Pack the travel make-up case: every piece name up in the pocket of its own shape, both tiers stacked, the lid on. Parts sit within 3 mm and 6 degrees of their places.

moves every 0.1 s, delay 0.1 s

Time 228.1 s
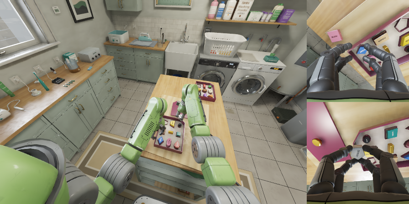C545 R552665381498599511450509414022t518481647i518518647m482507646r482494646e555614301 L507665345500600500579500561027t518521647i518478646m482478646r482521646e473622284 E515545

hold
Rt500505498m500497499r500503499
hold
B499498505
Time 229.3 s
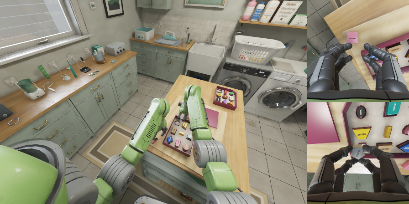C546 R555665377498599512450510414022t519481647i518519647m482507647r482494647e560616295 L511665341500600500579500561027t518521647i518478646m482478646r482521646e477621279 E515545

hold
R497503507
hold
R501501500
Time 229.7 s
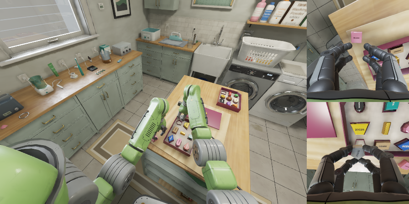C546 R554665378498599512450509414022t519481647i518519647m482507647r482494647e558615296 L510665342500600500579501561027t518521647i518478646m482478646r482521646e476621280 E515545

hold
hold
hold
hold
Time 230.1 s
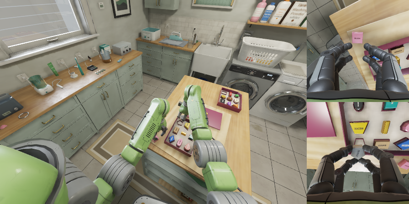C546 R555665377498599512450509414022t519481647i518519647m482507647r482494647e560616295 L511665342500600500579500561027t518521647i518478646m482478646r482521646e477621279 E515545

hold
hold
R499510502500501501500 L502501501
R498518502
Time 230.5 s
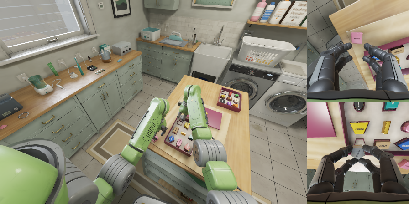C546 R555665377498599512450509414022t519481647i518519647m482507647r482494647e559615295 L510665342500600500579500561027t518521647i518478646m482478646r482521646e476621279 E515545

R499522502
R500520503
R501516503
R501511502
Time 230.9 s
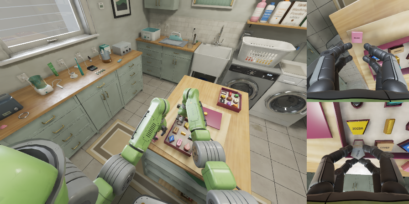C546 R554672378497599512449509415022t519481647i518519647m482507647r482494647e559618296 L510665342500600500579500561027t518521647i518478646m482478646r482521646e476621279 E515545

R501506502
hold
hold
hold
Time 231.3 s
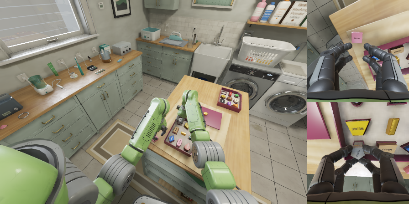C546 R554674378497599512449509415022t519481647i518519647m482507647r482494647e559618295 L510665342500600500579500561027t518521647i518478646m482478646r482521646e477621279 E515545

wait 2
R502503501
hold
R502502501
hold
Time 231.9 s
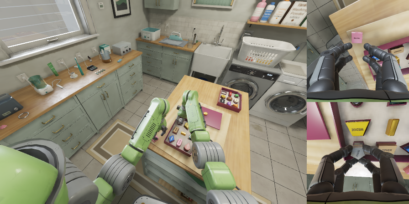C546 R554675378497599512449509415022t519481647i518519647m482507647r482494647e559619295 L510665342500600500579500561027t518521647i518478646m482478646r482521646e477621279 E515545

hold
hold
R500508502
R500513502500501500500
R500515501
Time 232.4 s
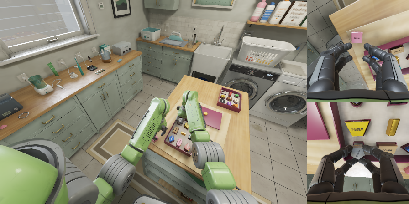C546 R554676378497599512449509415022t519481647i518519647m482507647r482494647e559619295 L510665342500600500579500561027t518521647i518478646m482478646r482521646e476621279 E515545

R501512502
R501508502
hold
hold
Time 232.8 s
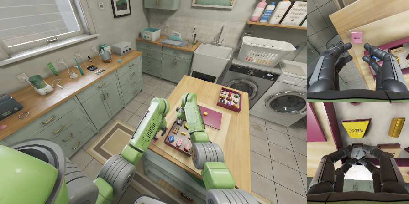C546 R554679378497599512448509415022t519481647i518519647m482507647r482494647e559620295 L510665342500600500579500561027t518521647i518478646m482478646r482521646e476621279 E515545

hold
L499512501t500506500i500494500m500495500r500506500
L498521501t500511500i500489500m500489500r500511500
L498527501500501500500m500490500
L500527502
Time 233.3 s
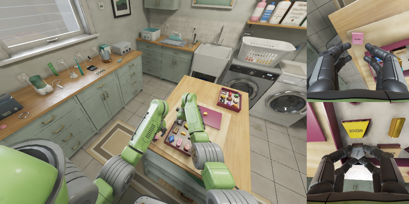C546 R554679378497599512448509415022t519481647i518519647m482507647r482494647e559620295 L510669342500600500579501561037t518527647i518474647m482474647r482526646e476623279 E515545

L501526501
L501522501
L502517501
L501514501
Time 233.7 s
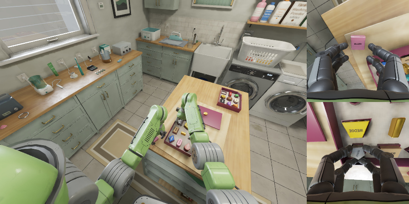C546 R554679378497599512448509415022t519481647i518519647m482507647r482494647e559620295 L509678342500600500580500560049t518532647i518468647m482468647r482532646e475628278 E515545

L502509502
L501506502
L502504502
hold
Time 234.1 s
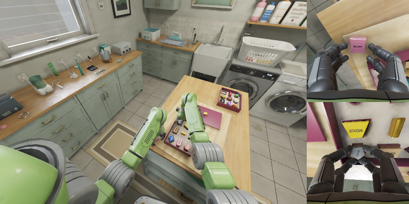C546 R554679378497599512448509415022t519481647i518519647m482507647r482494647e559620295 L509682342500600500580500561049t518532647i518467647m482468647r482532646e475629277 E515545

L502502501
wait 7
Rt500502499i500496499m500499499r500501499 Lt500495500i500505500m500505500r500495500
Rt500499500i500499500m500499500r500501500
Ri500501500m500501500r500499500 Lt500495500i500505500m500505500
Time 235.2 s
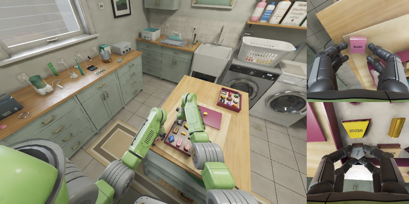C546 R554679378497599512448509415022t519481647i518519647m482507647r482494647e559620295 L509682342500600500580500561047t518531647i518468647m482468647r482532646e475630277 E515545

Rt500499500i500502500m500502500r500498500 Lt500495500i500505500m500505500r500495500
Rt500498500i500503500m500503500r500497500 Lt500495500i500505500m500505500r500495500
Rt500497500i500503500m500503500r500497500 Lt500498499i500503499m500503499r500497499
Rt500494500i500506500m500511500r500489500 Lt500496498i500507498m500506498r500494498
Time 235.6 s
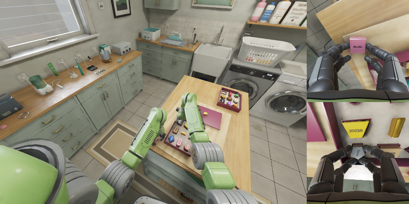C546 R554679378497599512448509415026t519479647i518521647m482509647r482492647e559620295 L509682342500600500580500561036t518525647i518473647m482475647r482525646e475630277 E515545

Rt500496500i500504500m500513500r500486500
Rt500499500i500501500 Lt500494499i500507498m500505499r500495499
Rt500503500i500498500 Li500507499r500498500
R501500502m500503500 L502498501
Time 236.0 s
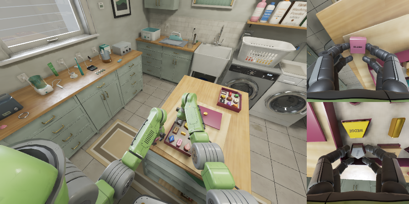C546 R554679378497599512448509415035t519474647i518525647m482520647r482480647e559620295 L509682342500600500580500561034t518525646i518474646m482480645r482520645e475630277 E515545

R501495502 L502492501t500495499
R501487502 L501483502
R501478501 L501475503
R502473498499500500500 L499473509500502500500
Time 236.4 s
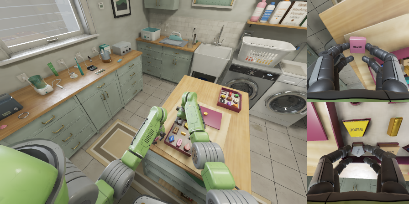C546 R553676378497599512448509415030t519477647i518523647m482523647r482477647e559619295 L509678342500600500580500561034t518524646i518474647m482482645r482519645e475628277 E515545

R503474492497499500500 L495479519500505500500
R504480481495499500500 L489489534500509500500
R506489467493498499500 L485497549499513500500
R507497458492498498500 L483501554500513500500
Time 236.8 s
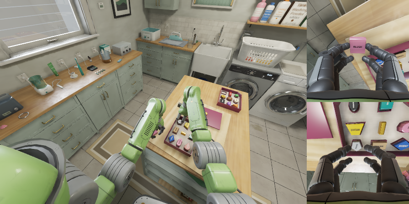C546 R554665374498600510449507414030t519477647i518523647m482523647r482477647e559617294 L507669349500600500584500555034t518524647i518474647m482482645r482519645e476622283 E515545

R507501458492498499500 L484501550500511500500
R506502466494499499500 L487502537501508500500
R505502478 L492501523
R503502489 L498502511
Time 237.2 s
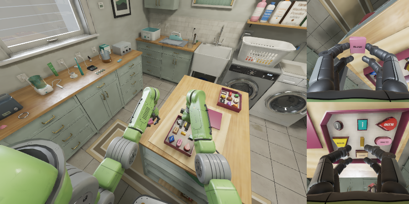C546 R556664357499600501451501413030t519477647i518523647m482523647r482477647e560620282 L499668367500600499591500541034t518524647i518474647m482482645r482519645e478617297 E515545

L501502505
hold
hold
hold
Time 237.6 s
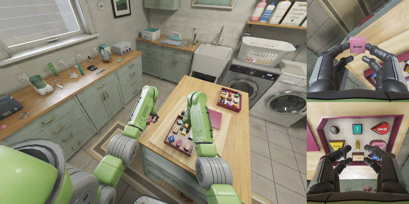C546 R557664354500600500451500413030t519477647i518523647m482523647r482477647e560620281 L499669370500600500591500540034t518524647i518474647m482482645r482519645e478617300 E515545

R502512501t500503500i500497500m500497500r500503500 L501502502
R502522500t500504499i500495499m500495499r500505499
R502528500t500502500i500497500m500498500r500502500
R502527501i500499500m500499500r500501500
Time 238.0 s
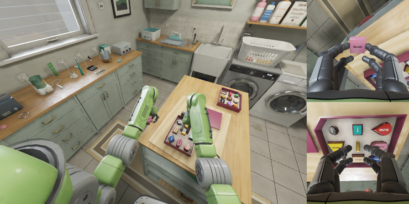C546 R557668354500600500451500413026t519480647i518521647m482521647r482479647e560622280 L498669370500600500591500540034t518524647i518474647m482482645r482519645e478617299 E515545

R501525502
R501522502
R501518501
R501514501
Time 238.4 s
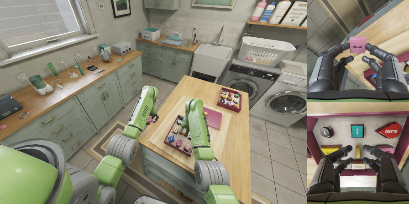C546 R557677354500600499451499413024t519480647i518520647m482520646r482480647e560627279 L498669370500600500591500540034t518524647i518474647m482482645r482519645e478617299 E515545

R501510501
R501506502
hold
R502503501
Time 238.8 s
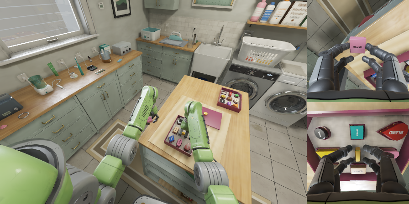C546 R557681354500600500451500413024t519480647i518520647m482520646r482480647e560628279 L498669370500600500591500540034t518524647i518474647m482482645r482519645e478617299 E515545

hold
hold
hold
R501502502t500505500i500495500m500495500r500505500 Lt500493498i500513497m500504499r500495499
Lt500490497i500517495m500508497r500491497
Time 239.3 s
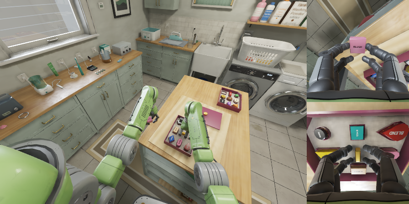C546 R557681354500600500451500413024t519480647i518520647m482520646r482480647e560628279 L498669370500600500591500540034t518524647i518474647m482482645r482519645e478617299 E515545

Rt500505500i500495500m500495500r500505500
Rt500505500i500495500m500495500r500505500 Lt500489497m500505499r500495499
Rt500505500i500495500m500495500r500505500 Lt500491498i500512497m500499501r500501501
Rt500504500i500495500m500495500r500505500 Lt500493498i500510497m500495502r500505502
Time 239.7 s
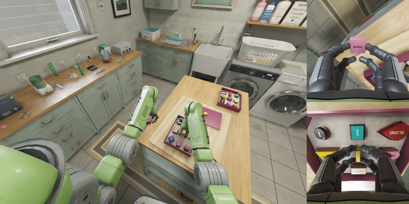C546 R557681354500600500451500413011t519487647i518514647m482515647r482486647e560628279 L498669370500600500591500540033t518524647i518475647m482489642r482511643e478617299 E515545

Rt500503499i500495498m500495498r500505498 Lt500494499i500508498m500493502r500507502
Rt500508496i500488494m500488494r500512494 Lt500495499i500506498m500493502r500507502
Rt500513493i500481490m500481490r500519490 Lt500496499i500505499m500495502r500505502
Rm500481491r500519491 Lt500496499m500496501r500504501
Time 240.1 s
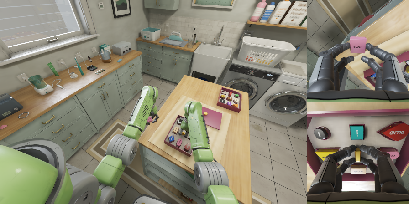C546 R557681354500600500451500413006t519489646i518511646m482513646r482487646e560628279 L498669370500600500591500540034t518525647i518475647m482482645r482518645e478617299 E515545

R501499501i500483492r500519491 Li500506499m500499501r500501501
R501496501t499505498i500487494m500484493r500517492 Lt500495499
R501490501t499503499i500489495m500486494r500515493 Lt500494498i500508498m500502499r500498499
R501483501t499501499i500492496m500488495r500513494 Lm500502499
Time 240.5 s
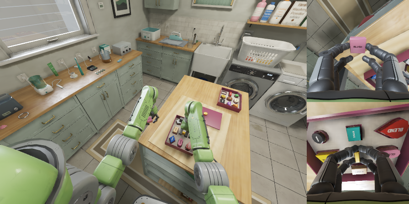C546 R557680353500600500451500413000t519495643i518507645m482512646r482487646e560628279 L498669370500600500591500540034t518525647i518474647m482480646r482520646e478617299 E515545

R501477502t499503499i500491496m500487495r500514494 Lt500496499i500507499m500500499r500500499
R501472501t499504498i500489495m500485493r500517493 Li500507498m500499500r500501500
R502471500500502500500t499506497i500487494m500483492r500518492 Lt500494499i500509498m500501500r500499500
R503473496500506500500i500487493m500482491r500519491 Lt500493498i500510497m500503499r500497499
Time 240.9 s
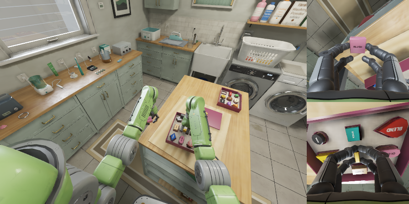C546 R557669353500600500451500413000t519494644i518507644m482512646r482487646e560625279 L498669370500600500591500540034t518525647i518474647m482481645r482519645e478617299 E515545

R504480491499511500500 L505500503500501500500i500510497
R504486486499516500500 L510496504500501499500t500494498i500509498m500501500r500499500
R506493481499522500500 L519493508501503498500t500495499i500508498m500499501r500501501
R507498475500528500500e497499472 L530493512501505497500i500507498m500498501r500502501e498500499
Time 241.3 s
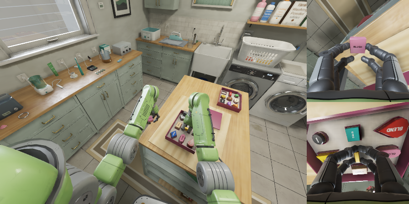C546 R558661349500600500436500423000t519494643i518507644m482512646r482487646e560621277 L501667371501600500592499539034t518524647i518475647m482483644r482517644e478617300 E515545

R508501470500532500500 L541495516501507495500t500496499m500498501r500502501e509494511
R509502466499535500500 L549498520502507494500i500505499m500497501r500503501
R509502465499536501500 L550501520502506495500t500496499r500503501
R509502465499536501500 L544502518502505496500t500497499i500504499m500497500r500503500
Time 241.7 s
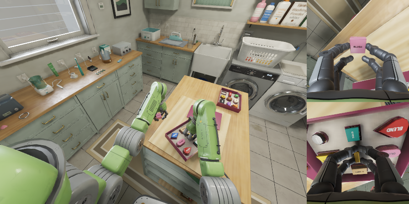C546 R561662336500600500409501460000t519494643i518507644m482512646r482487646e561624266 L517666377508600502595492531034t518525647i518474647m482481646r482519646e484614307 E515545

R509502468499532500500 L532502513502503497500m500498500r500502500
R508502471499527500500 L520503508501502498500t500496499i500505499m500499500r500501500
R506501476499521500500 L509503505t500494498i500509498m500504499r500496499
R505502482499516500500 L504502504t500490497i500514496m500509497r500491497
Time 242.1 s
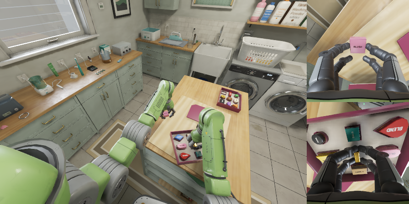C546 R564662322500600501400500501000t519494643i518507644m482512646r482487646e560628253 L528666381511599503596489526034t518525647i518474647m482479646r482521646e490611312 E515545

R504502489499510500500 Li500515496m500510497r500491497
R503502494 Li500514496m500506498
Lt500492498i500511497m500500501r500500501
R502502500 Lt500494499i500509498m500496502r500504502
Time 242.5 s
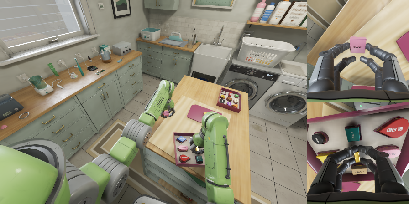C546 R565662318500600500401500513000t519494643i518507644m482512646r482487646e561628248 L528666382511599503596488526033t518524647i518475647m482488643r482513643e491611313 E515545

Lt500495499i500507498m500494502r500506502
Lt500496499i500506498m500494501r500506501
Lt500496499i500505499m500495501r500505501
Lt500497499i500504499m500496501
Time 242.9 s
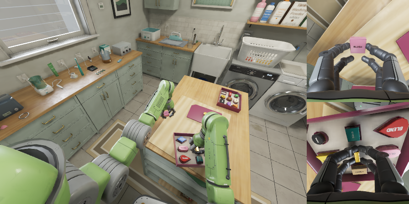C546 R565662318500600500401500513000t519494643i518507644m482512646r482487646e560628248 L528666382511599503596488526034t518525647i518475647m482482645r482519645e491611313 E515545

Lt500496499i500506499m500499501r500501501
R501501501500501500500 Lt500494498i500508498m500502499r500498499 B499499500
Lt500493498i500510498m500505499r500495499 B498495500
Lm500504499r500496499 B497488500
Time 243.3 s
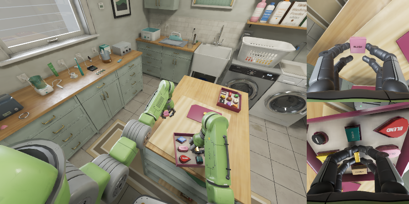C546 R565662317500600500401500514000t519494643i518507644m482512646r482487646e561628248 L528666381511599503596488526034t518524647i518474647m482481645r482520645e491611313 E515545

B496481500
Lt500494499i500509498m500499500r500501500 B494475500
Lt500495499i500507498m500498500r500502500 B493470500
L504502501t500496499i500506499m500496501r500504501 B491464500
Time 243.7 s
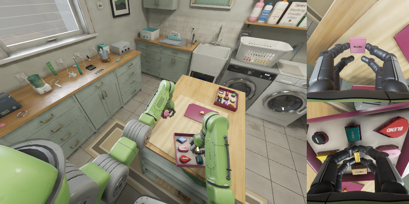C546 R566662317500600500401500514000t519494643i518507644m482512646r482487646e560628248 L529666381511599503596488526034t518524647i518475647m482483645r482517645e491611313 E515545

Li500505499 B490458500
R501501502 Lt500497499i500504499m500497501r500503501 B488453500
B488449500
Li500505498 B486444500
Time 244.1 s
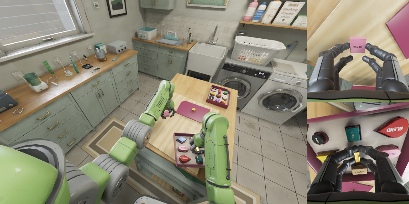C546 R565662317500600500401500514000t519494643i518507644m482512646r482487646e559628249 L529666381511599503596488526034t518525647i518474647m482480646r482520646e489611313 E515545

Lt500495499i500508498m500502500r500498500 B486440500
Lt500493499i500510498m500504499r500496499 B484436500
Lt500492498i500511497m500506498r500494498 B484434500
Lt500493498i500510498m500503499r500497499 B483431501
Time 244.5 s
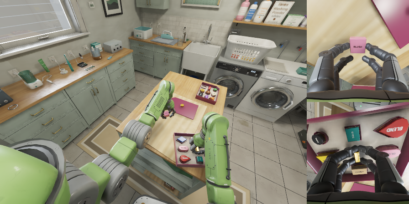C546 R565662317500600500401500514000t519494643i518507644m482512646r482487646e558628249 L529666381511599503596488526034t518524647i518475647m482482645r482519645e488611314 E515545

Lt500495498i500508498m500499500r500501500 B483429501
Lt500496499i500506499m500497501r500503501 B482428500
Lm500496501r500504501 B482428500
Lt500497499i500505499m500496501r500504501 B482427500
